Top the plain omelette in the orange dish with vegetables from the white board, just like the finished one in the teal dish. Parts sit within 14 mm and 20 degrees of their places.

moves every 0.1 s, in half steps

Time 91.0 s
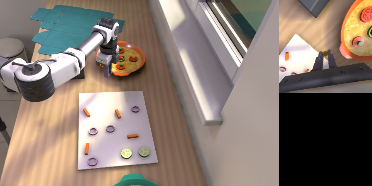C545 R482688465500600500538500592016e440628383

R494500586500502500500
R495500585
R494500586500502500500
R494500586
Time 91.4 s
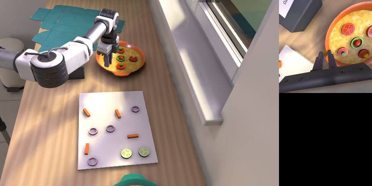C545 R481688483500600500539500592016e447627397

R494500586501502499500
R495502585
R494504583500502500500
R494506578500502500500
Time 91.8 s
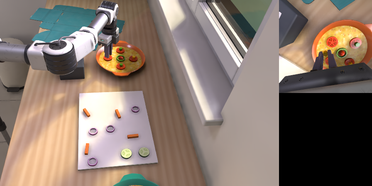C545 R480689500500600500541500591016e451628412

R495506559
R497504537
R500502517
hold
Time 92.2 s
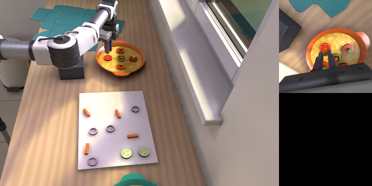C545 R479690507500600500541500591016e452628420

hold
hold
R497512500
R496526499
R496534499
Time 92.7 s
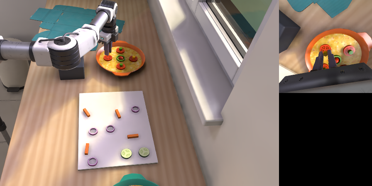C545 R478693507500600500541500591016e452629420

R499530499
R500522500
R500516500500500500508
hold
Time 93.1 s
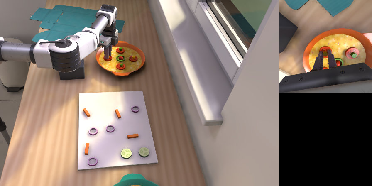C545 R478697507500600500541500591016e452632420

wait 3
R500500500
hold
hold
R500484500
R503468494
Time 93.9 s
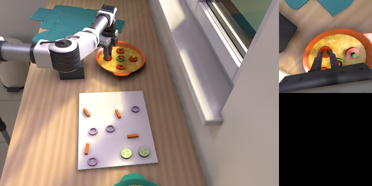C545 R478696507500600500541500591024e452631420

R515456465500502500500
R532458430500504500521
R544470403500504500500
R549486393501504501500
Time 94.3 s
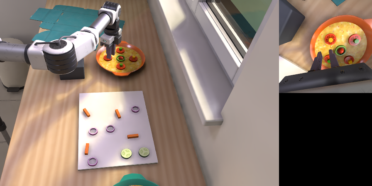C545 R484688495501600500543500590024e450627411

R550496392501504501500
R551498391500504500500
R551500391499504499500e480508438
R551500388500504500500
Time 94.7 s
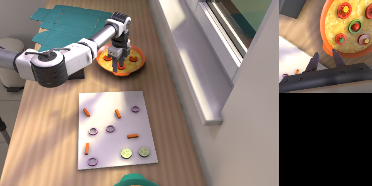C545 R495688472501600500545500589045e446628396

R550500389499504501500
R550500389499504501500
R550502392500504500500
R550506392500504500500
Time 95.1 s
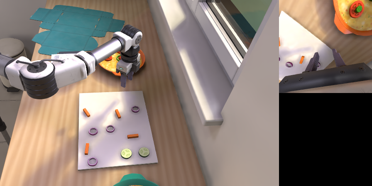C545 R505688450500600500548500588045e442629385

R550514395500504500500
R544522403499504499500
R533526429499504499500
R521524456
